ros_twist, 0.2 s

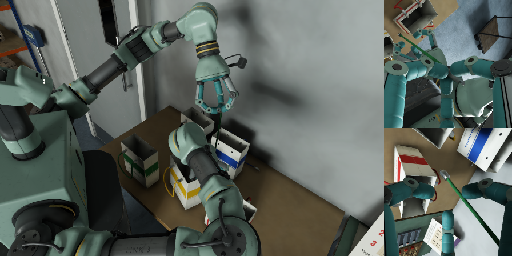R 492 -41 1161, 45 21 -87, 83 25 49, 40, tips 0 -28 132, 24 14 132, -24 14 132. L 501 -33 1387, 8 -58 -81, 44 -71 55, 6, tips 0 12 132, 7 -4 130, -10 -8 133. Base. Camera 224 -480 1801, 29 67 -68, 94 -35 6

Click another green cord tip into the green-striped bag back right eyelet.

right_twist: {linear: {x: 0.000, y: 0.000, z: 0.000}, angular: {x: 0.00, y: 0.00, z: 0.00}}
right_gripper: {position: 0.040}
right_thumb: {thumb_x: 0.000, thumb_y: 0.000, thumb_z: 0.000}
right_index: {index_x: 0.000, index_y: 0.000, index_z: 0.000}
right_middle: {middle_x: 0.000, middle_y: 0.000, middle_z: 0.000}
left_twist: {linear: {x: 0.000, y: 0.000, z: 0.000}, angular: {x: 0.00, y: 0.00, z: 0.00}}
left_gripper: {position: 0.000}
left_thumb: {thumb_x: 0.000, thumb_y: 0.000, thumb_z: 0.000}
left_index: {index_x: 0.000, index_y: 0.000, index_z: 0.000}
left_middle: {middle_x: 0.000, middle_y: 0.000, middle_z: 0.000}
cmd_vel: {linear: {x: 0.000, y: 0.000}, angular: {z: 0.00}}
